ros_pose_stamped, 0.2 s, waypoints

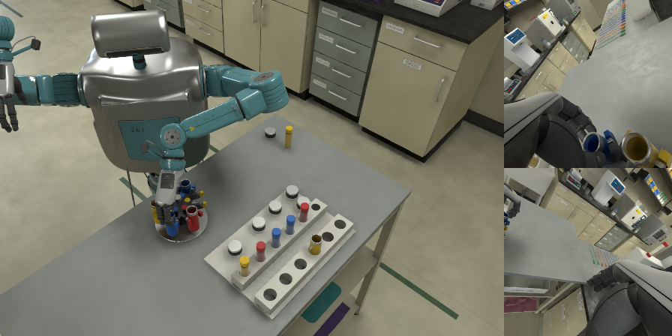R 299 -314 322, 0 0 -100, 100 -1 0, 96, tips 15 -12 123, 21 106 124, 4 106 125. L 527 66 113, 0 -1 -100, -98 19 0, 26, tips 14 -25 124, 21 -67 125, 4 -66 125. Base. Camera 1280 200 1016, -71 9 -70, 12 99 1
right_pose: {position: {x: 0.2994, y: -0.3139, z: 0.3216}, orientation: {x: 0.711, y: 0.704, z: 0.000, w: 0.002}}
right_gripper: {position: 0.0960}
right_thumb: {thumb_x: 0.0150, thumb_y: -0.0121, thumb_z: 0.1231}
right_index: {index_x: 0.0212, index_y: 0.1057, index_z: 0.1242}
right_middle: {middle_x: 0.0040, middle_y: 0.1063, middle_z: 0.1253}
left_pose: {position: {x: 0.5269, y: 0.0656, z: 0.1135}, orientation: {x: 0.637, y: -0.770, z: 0.004, w: 0.003}}
left_gripper: {position: 0.0259}
left_thumb: {thumb_x: 0.0145, thumb_y: -0.0254, thumb_z: 0.1244}
left_index: {index_x: 0.0215, index_y: -0.0668, index_z: 0.1255}
left_middle: {middle_x: 0.0035, middle_y: -0.0659, middle_z: 0.1252}
base: {forward: 0.0000, left: 0.0000, turn_left: 0.000}

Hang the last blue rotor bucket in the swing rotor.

right_pose: {position: {x: 0.2999, y: -0.3128, z: 0.3215}, orientation: {x: 0.707, y: 0.707, z: 0.000, w: 0.000}}
right_thumb: {thumb_x: 0.0150, thumb_y: -0.0120, thumb_z: 0.1231}
right_index: {index_x: 0.0212, index_y: 0.1056, index_z: 0.1243}
left_pose: {position: {x: 0.5263, y: 0.0654, z: 0.1137}, orientation: {x: 0.637, y: -0.770, z: 0.004, w: 0.003}}
left_gripper: {position: 0.0408}
left_thumb: {thumb_x: 0.0154, thumb_y: -0.0187, thumb_z: 0.1243}
left_index: {index_x: 0.0215, index_y: -0.0745, index_z: 0.1254}
left_middle: {middle_x: 0.0035, middle_y: -0.0747, middle_z: 0.1252}
base: {forward: 0.0000, left: 0.0001, turn_left: -0.001}
